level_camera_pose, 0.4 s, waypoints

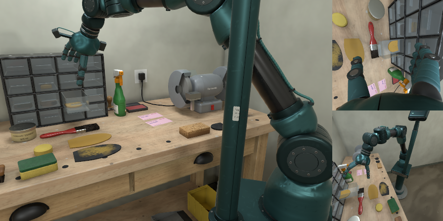R -330 118 883, -47 83 28, -39 -49 78, 126, tips 0 -76 145, 35 69 147, 12 69 147, -12 69 147, -35 69 147. Camera 379, 0 30 95, 100 0 0
R418529471453583528461451578126t500500500i500500500m500500500r500500500l500500500

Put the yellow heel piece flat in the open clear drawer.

R423527463455587522460458582126i500504499m500504500r500505499l500505499
